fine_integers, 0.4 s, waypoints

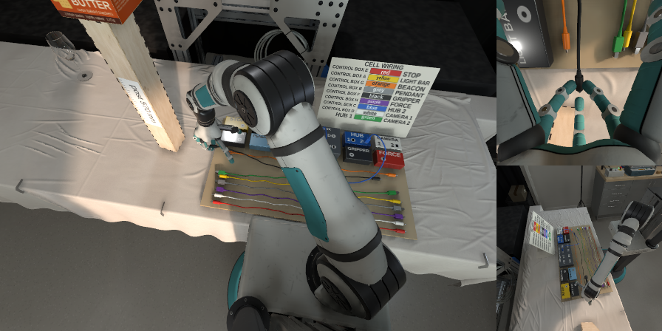R 476 423 103, -1 -1 -100, -58 81 -1, 97, tips 0 -118 127, 110 -36 130, 9 9 148, -23 31 147, -11 -6 148. Base. Camera 6 200 869, 46 8 -88, 17 -99 0
47611,42294,10319,9569,-29803,175,9682,0,-11825,12698,10991,-3564,13042,852,919,14842,-2253,3114,14664,-1066,-555,14825,0,0,0

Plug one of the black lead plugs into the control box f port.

55264,42128,7694,9789,-29743,492,8204,0,-11835,12655,11190,-3620,12832,-172,-16,14095,-2285,3184,14743,134,145,14074,-7,-7,4
